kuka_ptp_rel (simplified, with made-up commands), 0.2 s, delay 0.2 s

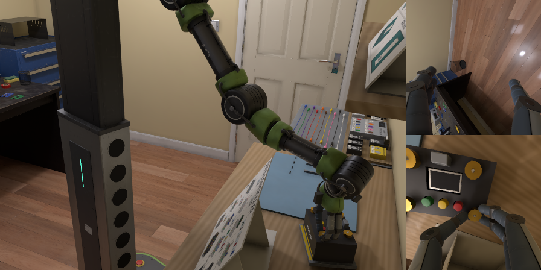R joints 90 34 46 25 -111 41, 125 -735 952, 0 0 -100, -61 -79 0, 19, tips 0 -18 145, 12 18 147, -12 17 147. L joints 81 -1 88 0 -83 -46, 216 646 918, 54 41 -74, -62 -40 -67, 126, tips 0 75 145, 12 -74 147, -12 -74 147. Torso joints 822. Base. Camera -751 -1027 1620, 69 59 -41, 66 -75 3

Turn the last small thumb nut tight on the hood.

R: PTP_REL {A1 1.54, A2 -4.51, A3 7.46, A4 7.79, A5 8.08, A6 19.17}
R: GRIP(0.6)
R: SET_thumb({thumb_x 0.0, thumb_y 2.5, thumb_z -1.1})
R: SET_index({index_x 0.0, index_y -2.2, index_z -0.6})
R: SET_middle({middle_x 0.0, middle_y -2.1, middle_z -1.1})
